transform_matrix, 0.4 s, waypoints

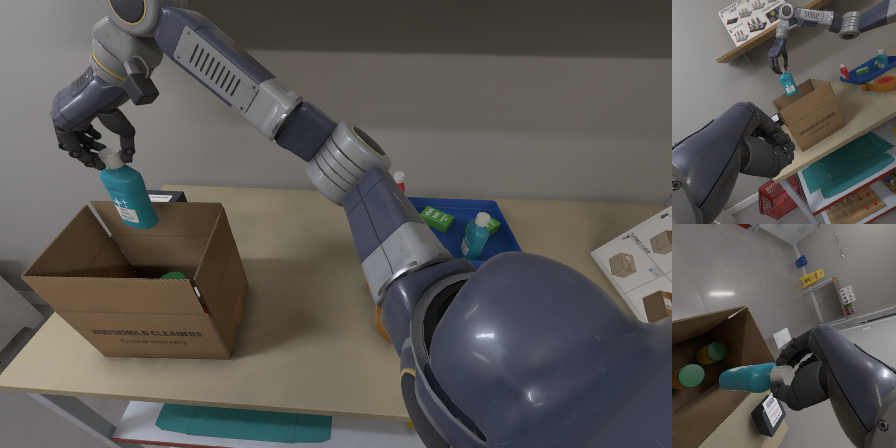R 649 -125 392, 31 -8 -95, 36 93 4, 21, tips 15 29 124, 22 65 125, 4 67 126, -13 61 122, -27 62 109. L 397 343 352, 9 -50 -86, -51 72 -47, 0, tips 15 -41 123, 21 -51 125, 5 -50 125, -13 -51 122, -28 -53 109. Base. Head -45 41. Camera 94 -59 634, 53 -54 -65, -71 -70 0
right matrix: -0.882 0.358 0.307 0.649 0.351 0.933 -0.078 -0.125 -0.314 0.040 -0.948 0.392; gripper: 0.021; thumb: 0.015 0.029 0.124; index: 0.022 0.065 0.125; middle: 0.004 0.067 0.126; ring: -0.013 0.061 0.122; little: -0.027 0.062 0.109
left matrix: -0.858 -0.506 0.087 0.397 -0.478 0.724 -0.498 0.343 0.189 -0.469 -0.863 0.352; gripper: 0.000; thumb: 0.015 -0.041 0.123; index: 0.021 -0.051 0.125; middle: 0.005 -0.050 0.125; ring: -0.013 -0.051 0.122; little: -0.028 -0.053 0.109
base: 0.000 0.000 0.000
head: -0.791 0.711

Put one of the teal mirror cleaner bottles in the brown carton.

right matrix: -0.879 0.357 0.316 0.691 0.350 0.933 -0.080 -0.096 -0.324 0.040 -0.945 0.302; gripper: 0.006; thumb: 0.016 0.046 0.119; index: 0.021 0.055 0.122; middle: 0.005 0.059 0.123
left matrix: -0.854 -0.513 0.082 0.397 -0.481 0.722 -0.497 0.343 0.196 -0.464 -0.864 0.352; thumb: 0.015 -0.044 0.122; index: 0.021 -0.049 0.125; middle: 0.005 -0.048 0.124
head: -0.789 0.711
